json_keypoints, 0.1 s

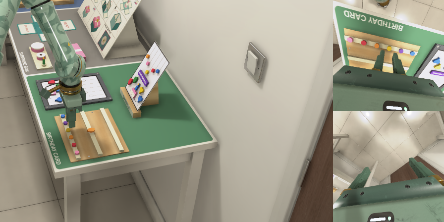R 537 -355 1046, 0 0 -100, 0 100 0, 110. L 294 439 874, 0 -1 -100, -50 87 -1, 23. Base. Camera 675 -858 1941, -5 80 -60, 99 14 10
{"right": {"points": [537.3, -355.3, 1165.6, 537.2, -420.3, 1045.6, 537.3, -290.3, 1045.6]}, "left": {"points": [293.2, 440.1, 993.9, 283.0, 458.0, 873.8, 304.3, 420.8, 874.1]}, "base": [0.0, 0.0, 0.000]}

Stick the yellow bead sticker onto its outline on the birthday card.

{"right": {"points": [537.6, -355.3, 1165.2, 537.5, -420.3, 1045.2, 537.6, -290.3, 1045.2]}, "left": {"points": [292.2, 440.0, 990.5, 281.3, 459.0, 870.4, 304.1, 419.3, 870.7]}}
